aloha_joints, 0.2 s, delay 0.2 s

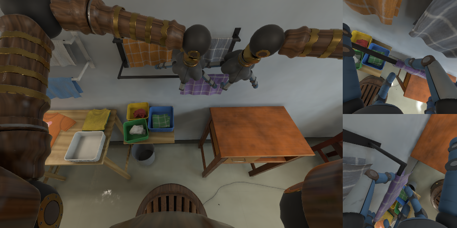R joints 68 106 -87 134 74 -69 -88, 636 -267 425, 50 1 -86, -82 33 -47, 44, tips 0 -31 179, 146 0 157, 0 32 179, -146 0 158. L joints 19 107 -92 118 -106 85 82, 634 -71 426, 50 1 -87, 82 -33 47, 45, tips 0 32 179, 146 0 157, 0 -32 179, -146 0 157. Torso joints 406. Base. Head 0 54. Camera 110 -3 860, 58 0 -82, 0 -100 0
[0.327, 1.870, -1.613, 2.053, -1.848, 1.489, 1.436, 0.23, 0.000, 0.032, 0.179, 0.146, 0.000, 0.157, 0.000, -0.032, 0.179, -0.146, 0.000, 0.157, 1.182, 1.849, -1.526, 2.336, 1.294, -1.209, -1.534, 0.22, 0.000, -0.031, 0.179, 0.146, 0.000, 0.157, 0.000, 0.032, 0.179, -0.146, 0.000, 0.158, 0.406, 0.000, 0.000, 0.000, -0.002, 0.951]

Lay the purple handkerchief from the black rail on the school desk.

[0.326, 1.864, -1.622, 2.049, -1.857, 1.484, 1.434, 0.23, 0.000, 0.032, 0.179, 0.146, 0.000, 0.157, 0.000, -0.032, 0.179, -0.146, 0.000, 0.158, 1.174, 1.851, -1.541, 2.328, 1.285, -1.199, -1.531, 0.22, 0.000, -0.031, 0.179, 0.147, 0.000, 0.157, 0.000, 0.032, 0.179, -0.146, 0.000, 0.157, 0.406, 0.000, 0.000, 0.000, -0.002, 0.951]
